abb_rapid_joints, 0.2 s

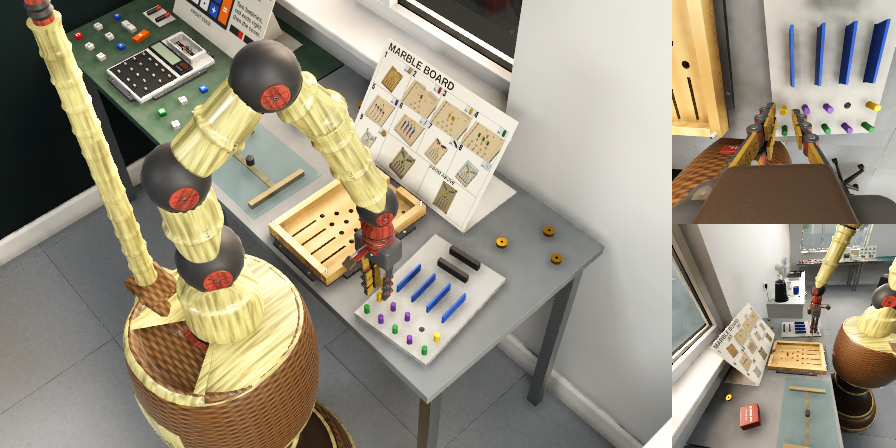R joints 25 -4 42 123 0 19 -28, 335 -138 61, 0 0 -100, 5 -100 0, 25. Torso joints 159. Camera -386 -840 1499, 42 48 -77, 71 -70 -5
MoveAbsJ [24.6,-4.1,41.9,122.6,0.2,19.3,-27.5], vmax, fine, tool0;
g_MoveTo 25.2;
Set_torso [159.4];

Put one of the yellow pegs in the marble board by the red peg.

MoveAbsJ [24.7,-2.2,43.4,121.5,0.1,17.2,-28.0], vmax, fine, tool0;
g_MoveTo 0.2;
